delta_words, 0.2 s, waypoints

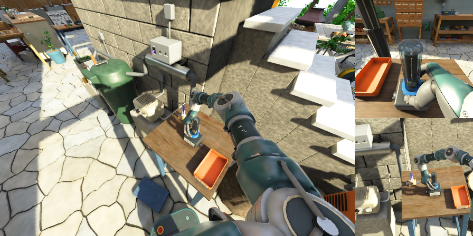R 101 609 415, 31 81 -50, -84 -2 -55, 49, tips 17 15 124, 24 78 126, 6 79 126, -10 43 55, -22 42 51. Base. Camera 688, 0 75 66, 100 0 0

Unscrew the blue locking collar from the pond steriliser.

R left 1 down 1 away 1 ccw 20 close 15t500537489i497478495m500479493r500500500l500500500 B500500500
